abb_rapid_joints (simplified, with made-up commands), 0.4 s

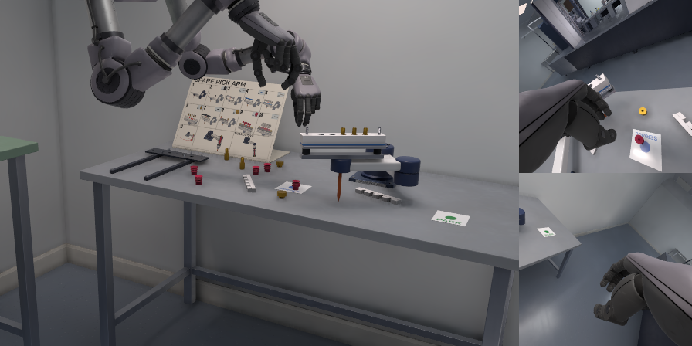R joints 13 17 128 16 -102 11, 480 -320 408, 1 1 -100, 100 -1 0, 32, tips 15 23 124, 23 71 125, 5 71 125, -11 40 66, -27 37 59. L joints 7 16 102 49 -89 -56, 459 257 218, 0 0 -100, -42 91 0, 25, tips 15 -27 124, 22 -67 125, 5 -67 125, -11 -40 66, -27 -38 59. Torso joints 634. Base. Camera 691 -1491 564, -19 94 -28, 98 21 3
T_ROB_R: MoveAbsJ [13.4,16.6,127.5,15.5,-102.2,10.8], v10, fine, tool0;
T_ROB_R: g_MoveTo 32.4;
T_ROB_R: Set_thumb [14.9,23.3,123.9];
T_ROB_R: Set_index [22.6,70.9,124.8];
T_ROB_R: Set_middle [5.0,70.6,125.0];
T_ROB_R: Set_ring [-11.3,39.9,65.8];
T_ROB_R: Set_little [-27.0,37.3,59.2];
T_ROB_L: MoveAbsJ [7.3,15.7,102.1,48.6,-89.1,-56.4], v10, fine, tool0;
T_ROB_L: g_MoveTo 25.2;
T_ROB_L: Set_thumb [15.0,-26.7,124.3];
T_ROB_L: Set_index [22.2,-66.7,125.4];
T_ROB_L: Set_middle [5.0,-67.1,124.9];
T_ROB_L: Set_ring [-11.3,-40.2,65.5];
T_ROB_L: Set_little [-27.1,-37.7,59.3];
Set_torso [633.7];
Set_base [0.0,0.0,0.0];

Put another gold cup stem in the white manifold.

T_ROB_R: MoveAbsJ [13.4,16.4,127.5,15.3,-102.3,10.6], v10, fine, tool0;
T_ROB_R: g_MoveTo 32.5;
T_ROB_R: Set_thumb [14.9,22.8,123.9];
T_ROB_R: Set_index [22.8,70.1,124.8];
T_ROB_R: Set_middle [5.0,70.8,125.0];
T_ROB_R: Set_ring [-11.5,40.5,65.2];
T_ROB_R: Set_little [-27.1,37.5,59.1];
T_ROB_L: MoveAbsJ [-6.3,28.8,106.2,59.9,-77.8,-58.4], v300, fine, tool0;
T_ROB_L: Set_index [22.0,-66.8,125.4];
T_ROB_L: Set_middle [5.0,-67.2,124.9];
T_ROB_L: Set_ring [-11.5,-40.4,65.9];
T_ROB_L: Set_little [-27.2,-38.0,59.2];
